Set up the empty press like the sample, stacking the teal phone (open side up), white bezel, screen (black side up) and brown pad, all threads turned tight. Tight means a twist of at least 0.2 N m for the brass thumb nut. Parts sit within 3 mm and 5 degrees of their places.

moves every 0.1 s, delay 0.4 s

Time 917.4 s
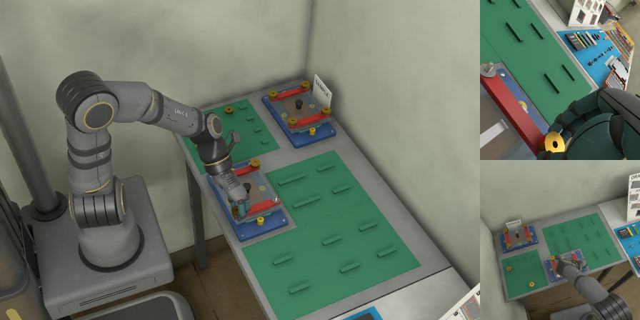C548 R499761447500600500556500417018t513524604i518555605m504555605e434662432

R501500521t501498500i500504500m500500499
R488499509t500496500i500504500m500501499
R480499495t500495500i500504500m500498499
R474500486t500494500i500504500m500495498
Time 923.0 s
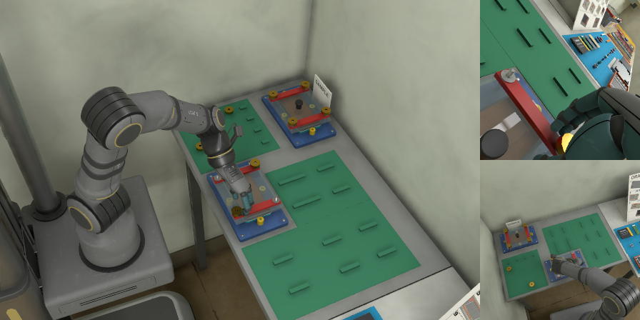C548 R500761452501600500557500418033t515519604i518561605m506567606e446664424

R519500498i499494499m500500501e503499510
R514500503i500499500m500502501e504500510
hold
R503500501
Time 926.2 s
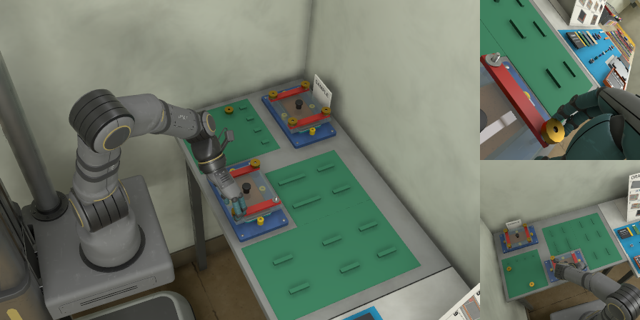C548 R494761448500600500557500418036t514518604i520569606m504563605e442663421

R527498519
R513499528t513502502
R496498535t522506503
R480499521t519509501m500501500
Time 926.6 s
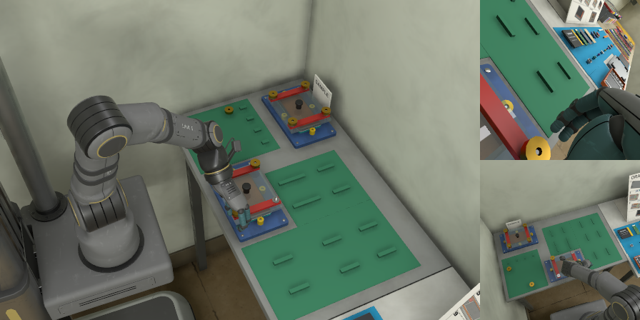C548 R500762442499600500556500417031t505516604i518560605m503560605e442664418

R474500500t504503500e474492509
R472502486t498500500m500498500e480496489
R472502480m499492499e491501473
R487501471m499487498
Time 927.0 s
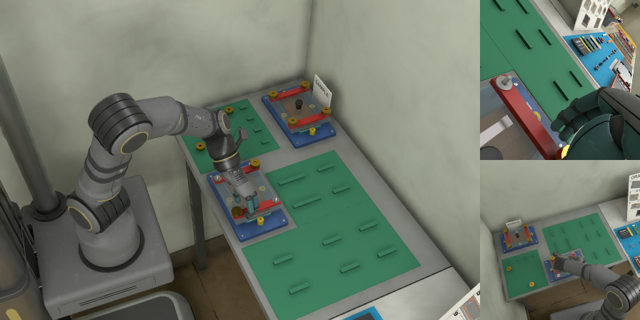C548 R502762452500600500557500418032t513517605i518561605m503560605e449665421

R505500465i496491500m500490498
R521500480i498493500m500498500
R526500500i499498500m500502500
R527499514
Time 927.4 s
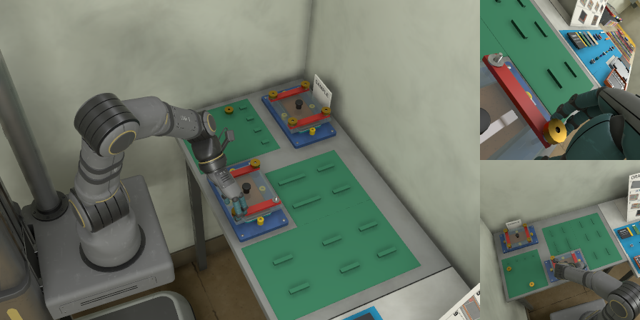C548 R495762448500600500557500418036t514518605i521570605m504564606e444664419

R527498517m500502500
R514499516t514504501
R497499513t518511501
R483500506
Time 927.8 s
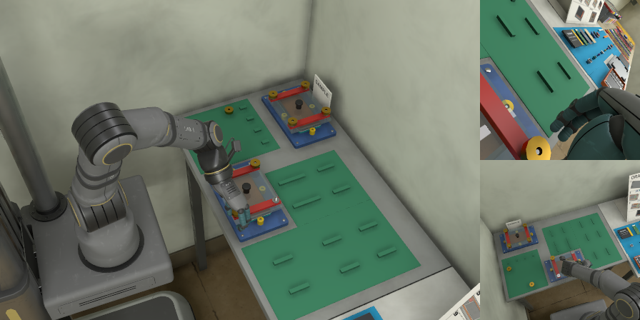C548 R500762442499600500556500417032t504516604i518560605m504560605e444665415

R482500499t501502499
R490500496t497500500
R496500496t497499500
hold
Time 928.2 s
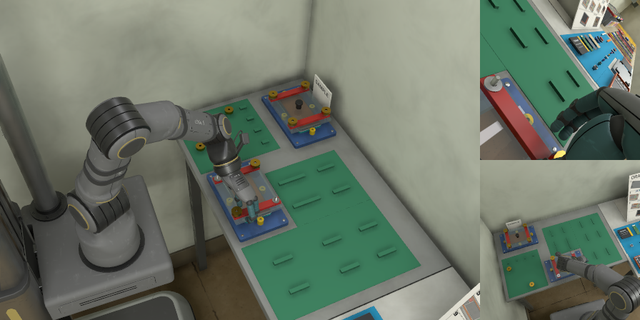C548 R503762447500600500556500417031t515517605i517561605m504561605e449666419

hold
R501500500
hold
hold
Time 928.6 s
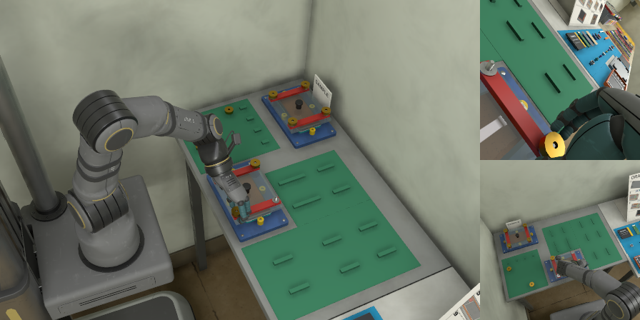C548 R499762446500600500556500417030t513518604i517561605m504561605e444664421

R508499505
R514499511
R510499518
R499500519
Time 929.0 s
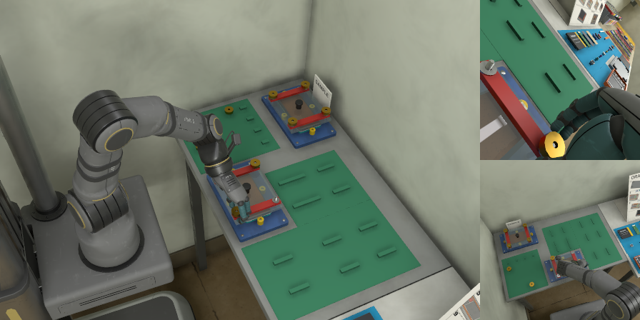C548 R499762446500600500556500417030t513518604i517561605m504561605e444664421

R488499508e495498504
R481499494e475492506
R474500485m499495499e466491502
R472502481m498491499e477496487
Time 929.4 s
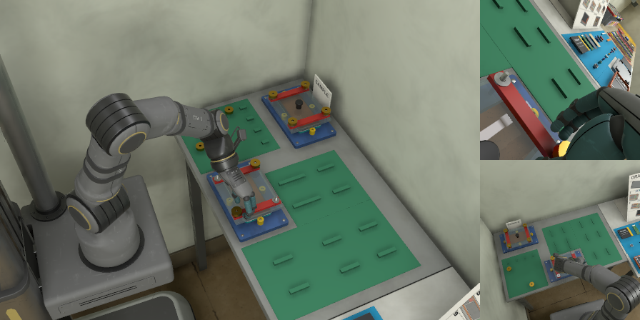C548 R502761451500600500556500417030t513518604i517561605m504561605e449665421

R486502471m498487498e492501474
R504502464i496492499m499488498e500504472
R520501478i497492499m500497499e501500498
R525501499i499498500m500502500e503498524
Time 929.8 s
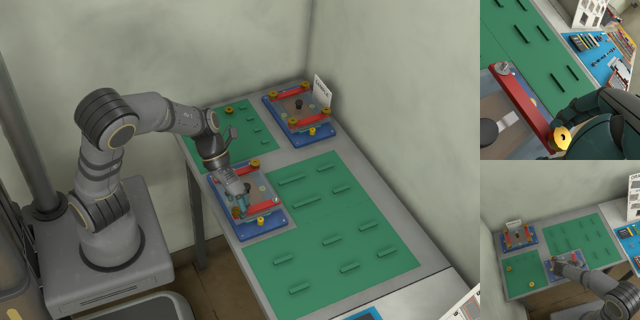C548 R497761450501600501558500418037t513518604i521564606m504571606e443664422

R527498514
R527498519i501501500
R513498528t514503501
R495500533t518510501
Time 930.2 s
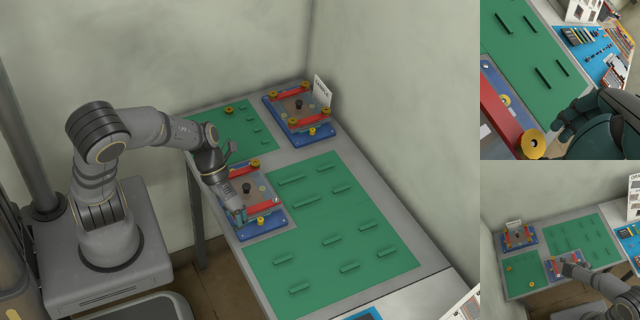C548 R498762441499600500556501417029t512517604i517560605m503558604e442664415

R478500520t507507500
R474500499t500502500e474492509
R472501485t498500500m500498500e481495487
R472502480t497499500m499492499e489500474
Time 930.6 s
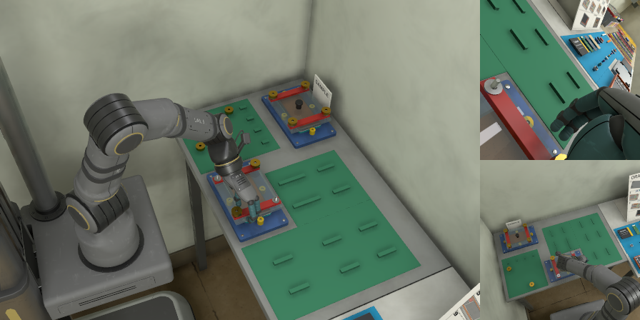C548 R504762448500600500557500418033t511515604i518561605m503561605e448665421

R487501472m498488498e496504466
R506500467t499499500i496489499
R522500480i498493500m500499500
R526500499i499498500
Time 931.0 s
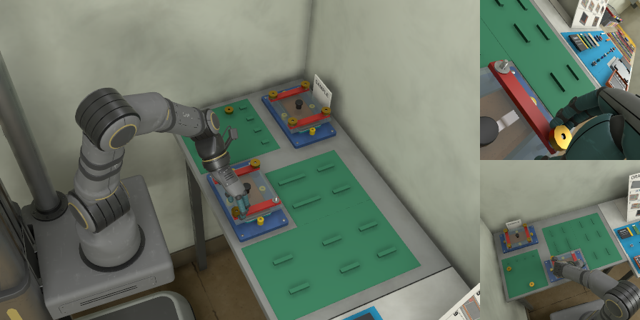C548 R496762449500600500557500418037t514518604i521568606m504569606e444664422

R528499514i500501500
R527498519m500501500
R513499528t514503501
R494499532t518511501e519506505
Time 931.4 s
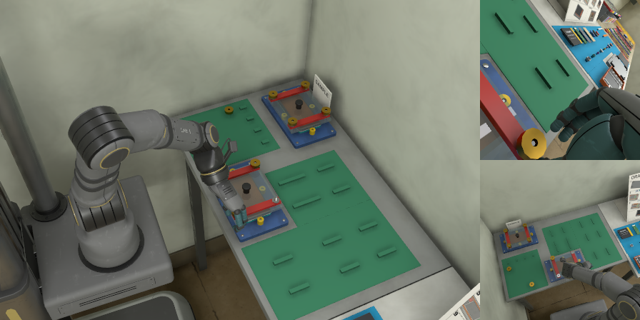C548 R498762441499600500556501417030t511517604i518560605m503560605e443665413

R478500520t507507500
R474499500t500502500
R473500486e466489503
R472502480t498499500m499492499e475494490
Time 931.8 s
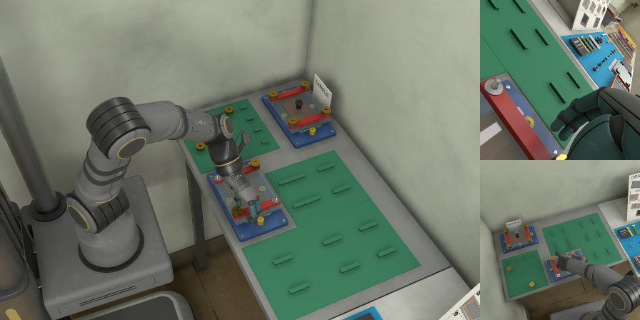C548 R504762448500600500557500418034t511515604i518561605m504561605e449666419

R486502471m498488498e489500476
R505501466t499499500i497490499m499491498e498504475
R522500480i498493500m499499500e501501498
R526501500i499498500e505498521
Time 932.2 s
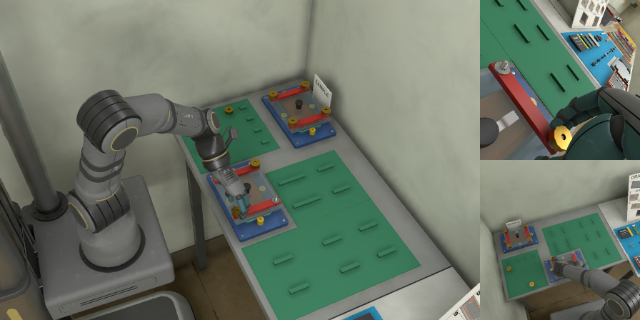C548 R497761450501600500557500418037t514518604i520567606m505570607e445664421

R527499514e515501523
R527498519i500501500m500501500e525506509
R513499527t514503501m500501500e526508503
R495499532t519510502e519506505
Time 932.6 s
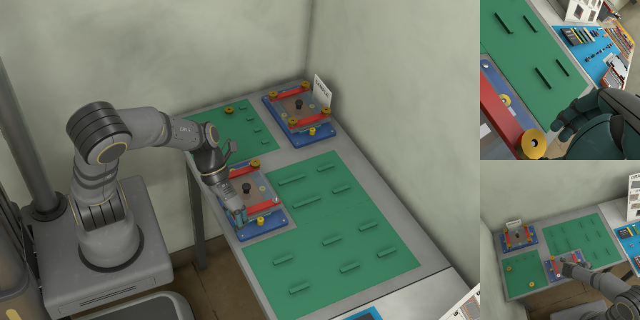C548 R498762441499600500556501417030t512517604i517560605m503559605e442664415

R478500519t509507500e496498507
R474499500t501502500e478493505
R473501486t497500500e469491500
R472502483t497499500m499492498e476494491
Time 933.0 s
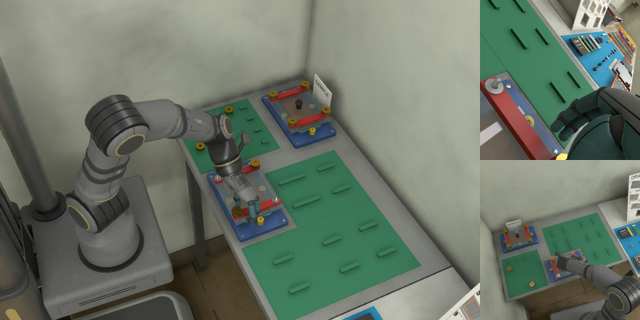C548 R504762448500600500557500418034t511515604i517561605m503561605e449665420

R485502482m499488498e486497493
R501502483i496492499m499488497e493498502
R514502492500501502500i497489499m500497499
R517500501500501501500i499496499m500501500e493498527
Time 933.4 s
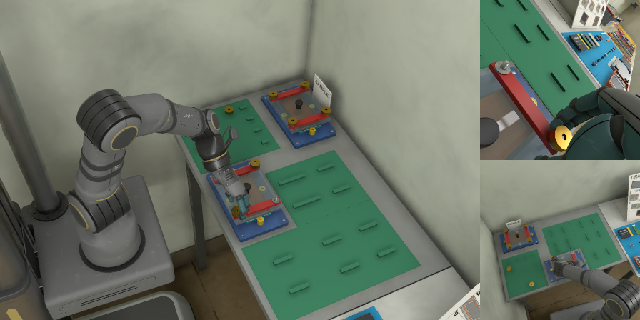C548 R497761450501600501558500418036t514518604i521564606m504571607e444664422

R511498504i499500500m500503501e493498522
Ri500501500e495499512
R502499500500500499500
hold
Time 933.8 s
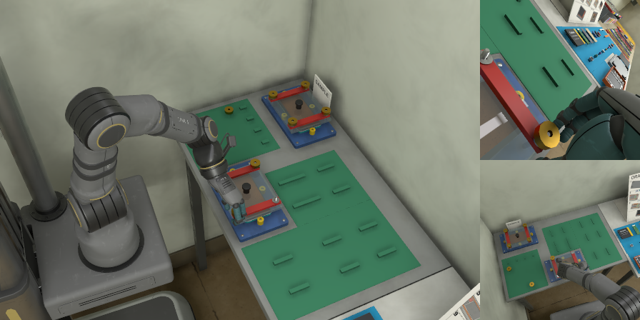C548 R497763445499600500557501418029t513518604i518560605m503559604e441663422

hold
R508499505
R514498510
R511499517
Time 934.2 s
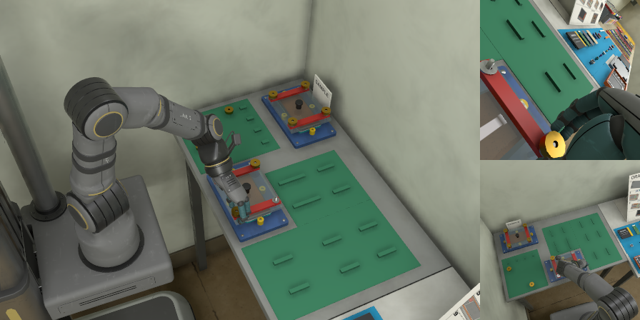C548 R499762446500600500556500417030t513518604i517560605m503561605e439662428

R500500519
R488499509
R480500494
R475501485500500501500e434489543
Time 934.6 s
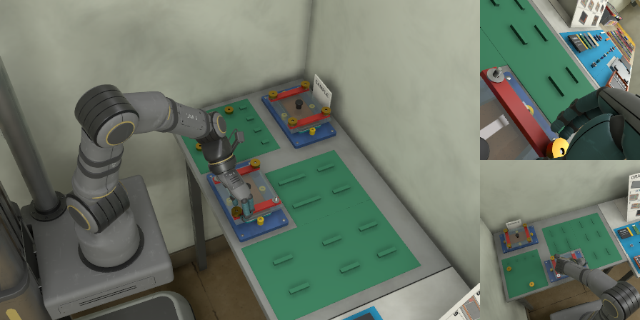C548 R502762449500600500556500417031t513518604i517561605m503561605e444664424

R471502483m499491499e423496554
R482501477m499487498e441503543
R499501465i494493500m499486497
R518500472i496488500m499496499
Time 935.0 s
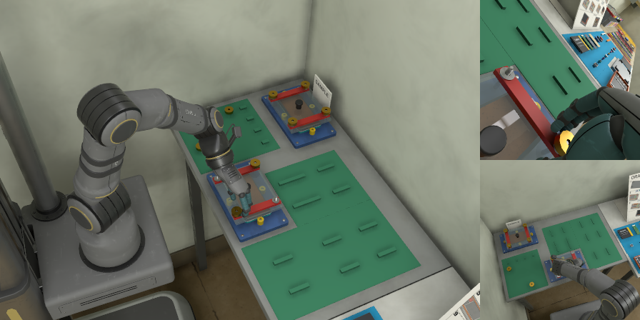C548 R499761451501600500557500418035t513518604i517560605m506570607e444664425

R525501491i499497500m500502500
R527500509
R529498516i501501500
R521499522t508503501i501501500
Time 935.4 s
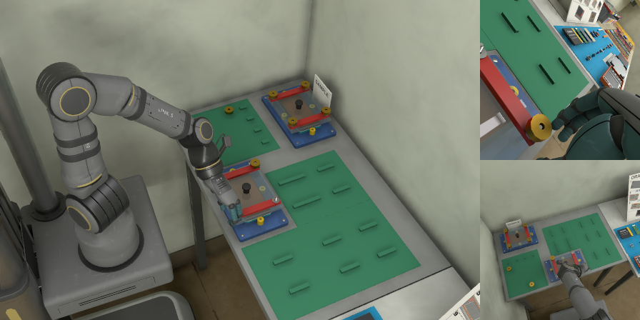C548 R495762443500600500557500418030t513517604i518562605m503558604e424663439

R502499533500501498500t516509501e533510490
R484500527500501499500t515513500e508502503
R475499508t503504500e478493511
R474500490t499500500e465489509
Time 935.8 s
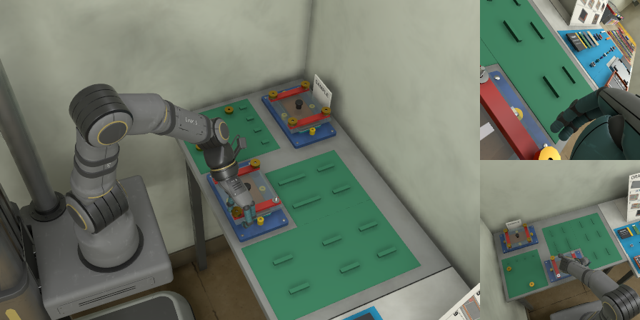C548 R503762444498600500557501418040t498508603i517560605m504561605e442663424

R472502483t497498500e472493496
R476502479m497490499e489499479
R494501470m498488498
R513500470i497489499m499496499
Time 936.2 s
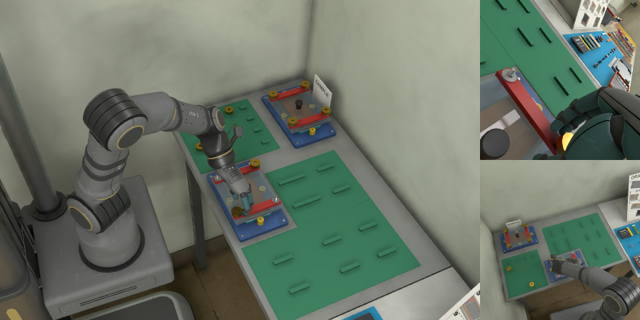C548 R500761452501600500557500418032t516519604i518561605m506567606e447665423

R524501485i499496499m499500500e502500509
R526500505i500499500m500502501e506498527
R528498516i500501500e519503518
R524498521t506503500e528508503
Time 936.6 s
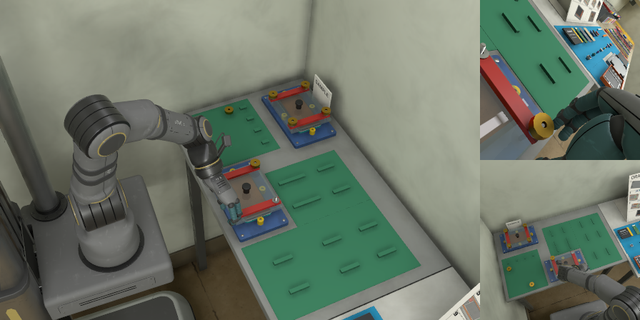C548 R494762443500600500556500417031t513517604i518562606m503560605e441664418

R508499530t514508501i500501500e527509500
R489500530t517512501e514504505
R476500514t505505500e487495510
R475499495t499501500e466489513
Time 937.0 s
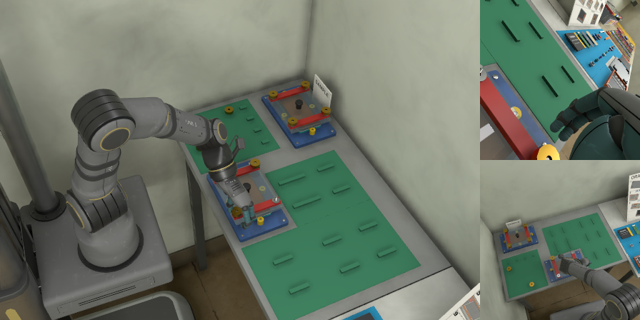C548 R502762444499600500557500417038t498510603i518560605m503561606e443664421

R475501486t497499500
R472502484m497491498
R483502486m498488497
R501501486i497489499m500492497
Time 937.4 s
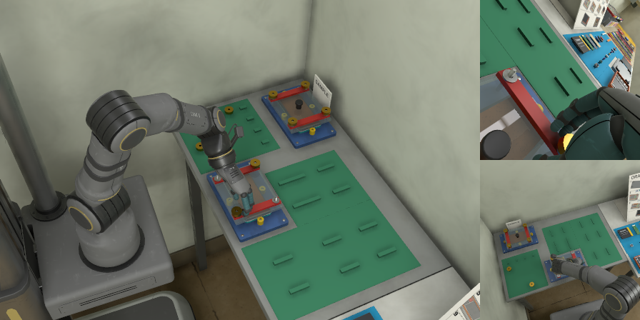C548 R500762452501600500557500418032t516519604i518561605m505567607e448665422

R515502492500501501500i498489499m500499500e497499515
R519502499i499493499m500502501e494498528
R514499504500500500500i499499500e493498525
R509497503i500502500e495499514
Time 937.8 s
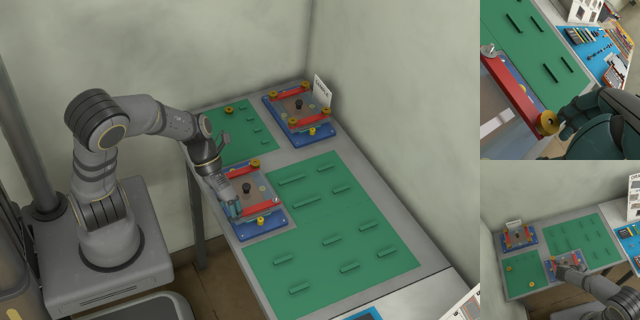C548 R493762447500600500556500417032t513518604i518566606m503560605e440663421

Re497499505
hold
hold
R501500501
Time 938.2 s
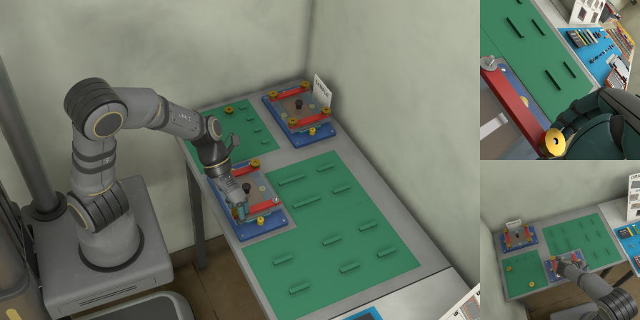C548 R499762447500600500556500417029t513518604i517558605m503561605e439663428

R507499505
R513498511
R509499517
R500499519
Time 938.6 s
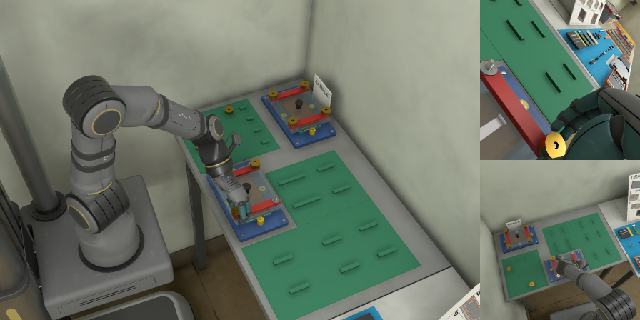C548 R499762446500600500556500417030t513518604i517561605m503561605e438662429

R488499508e495499503
R480501493e466492517
R473502484499500501500m500495499e440490535
R471502480499501501500m499491498e432495541
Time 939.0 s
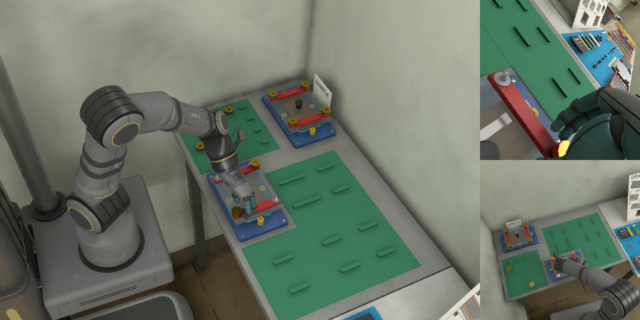C548 R502762451500600500556500417030t513518604i517561605m503561605e446664424

R487499474500501500500m499488498e452499527
R509498468i497490500m499495499
R524499480m499500500
R527501499i500499500m500502500
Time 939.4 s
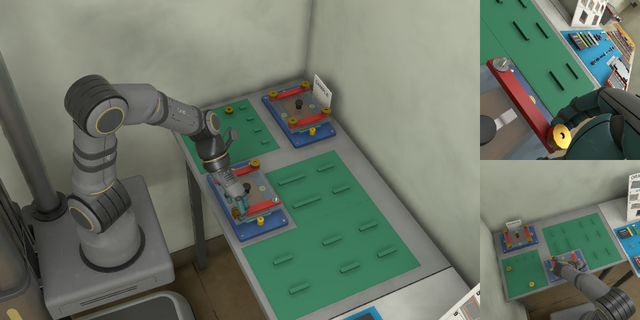C548 R496762449500600499557500418038t513518604i521568606m504567606e438662430

R527500513
R527499518
R513499527t512506501
R495499534t519511501
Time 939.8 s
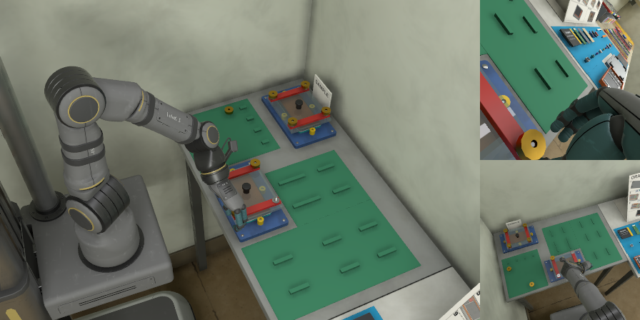C548 R498762441499600500556500417031t511516604i517560605m503559605e428662435

R478500520t509508500
R474499500t501502500
R473500486t498499500
R472501480e437497534
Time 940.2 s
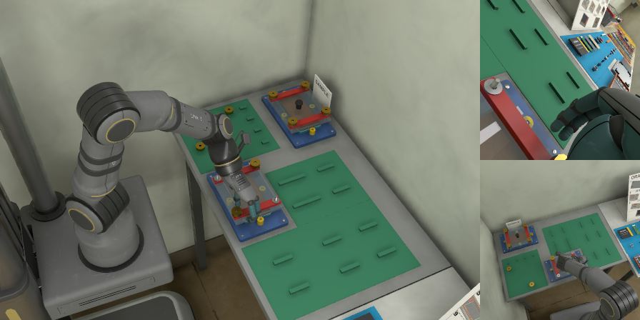C548 R504762448500600500556500417034t511514605i518561605m504561605e444664426

R486501472m497489498
R506501467i497490499m499492499
R523500480m500498500
R527501499i500499500m500501500
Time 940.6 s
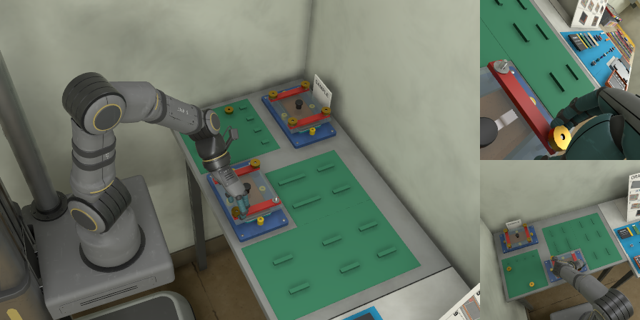C548 R497761450501600500557500418037t514518604i520567606m505570606e437662431

R527500513
R527499518
R513499527t511506501
R495499533t518511501
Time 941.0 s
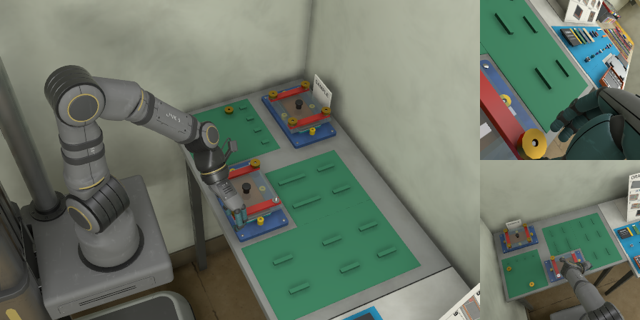C548 R498762441499600500556500417031t512516604i518560605m503559605e428662436

R478500520t507507500
R474499500t501502500
R472500486t498499500m500498500
R471501482m499492499e427498547
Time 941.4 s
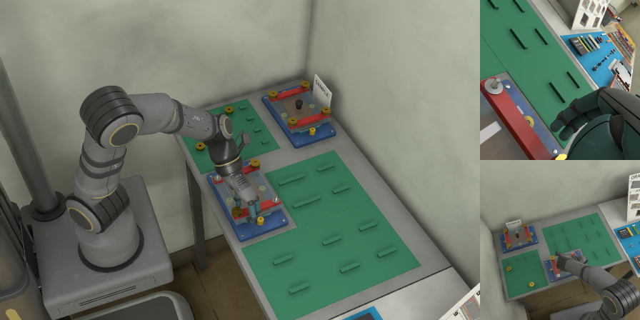C548 R504762448499600500556500417033t511515605i518561605m503561605e446664424

R486501483m498488498e454501534
R505501486i497489499e496501506
R518501494i498490499m499499500
R519501500i499494499m500502500
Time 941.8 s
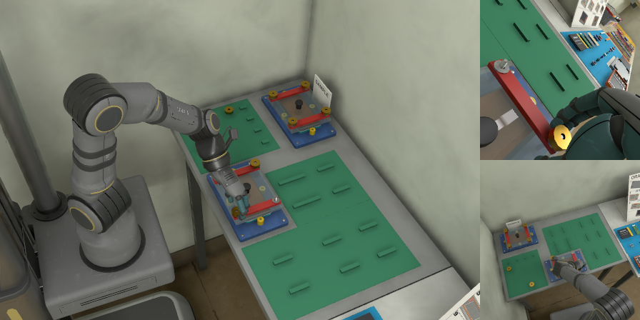C548 R497762450500600500557500418038t514518604i521568606m504570606e437662430

R512499504i499498500
R506499502i500502500
hold
hold
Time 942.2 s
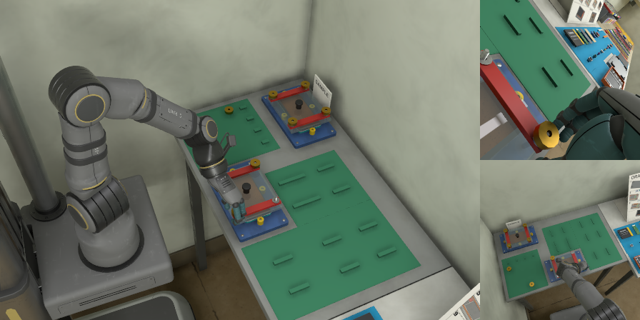C548 R497762446500600500556500417029t513518604i518560605m503559605e430662435

hold
R500492499t500495500i500505500m500505500
R499484501
R496476512500497500500
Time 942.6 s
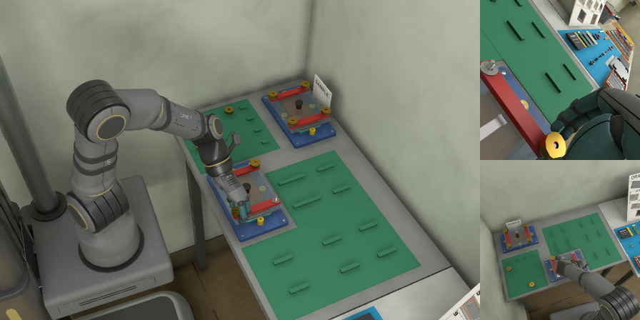C548 R499762447500600500556500417031t513517604i517560605m503561605e440663426

R491475526501492500500
R486483537501485500500
R483495545500477500500
R481504549500470500500
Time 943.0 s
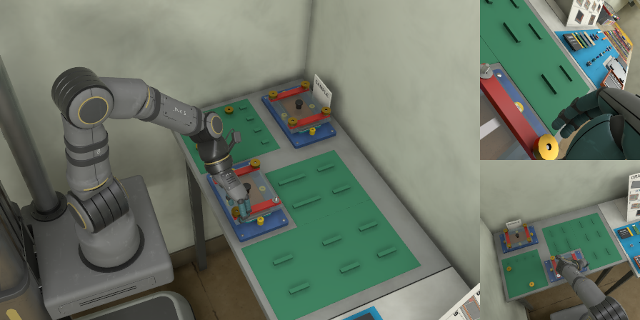C548 R499759447500600499556499417038t513514604i517565605m503565605e432662435

R481507550500466500500
R480508550500464500500
R480508550500462501500
R480508551501460501500
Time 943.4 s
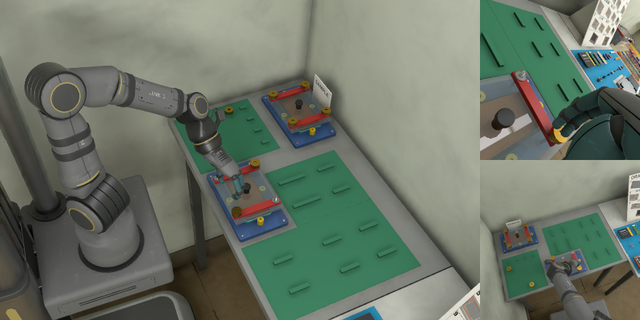C548 R493754460500600500572500431040t513513604i517565605m503566605e418664441

R481508551501459501500
R481508551501460500500
R481508550500461500500
R482508548501463501500
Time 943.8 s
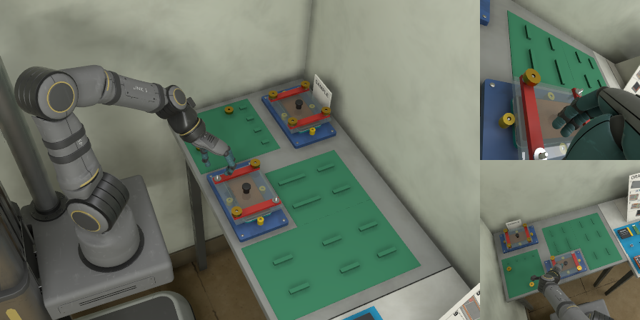C548 R486756478500600499595499469040t513513604i517565605m503566605e414664440

R484507544501465501500
R488505535501469501500
R491503525501473500500
R496501514501483500500
